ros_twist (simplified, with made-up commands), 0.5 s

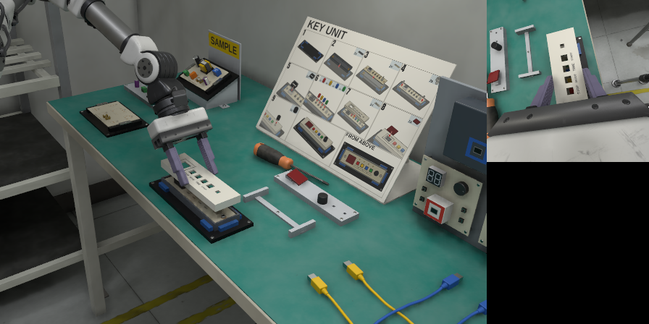R 567 -171 70, 0 -65 -76, -100 0 0, 55. Base. Camera 101 -936 602, 52 70 -49, 81 -59 2

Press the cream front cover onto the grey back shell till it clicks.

twist: {linear: {x: -0.002, y: -0.002, z: -0.007}, angular: {x: 0.00, y: 0.00, z: 0.00}}
gripper: {position: 0.046}
cmd_vel: {linear: {x: 0.000, y: 0.000}, angular: {z: 0.000}}
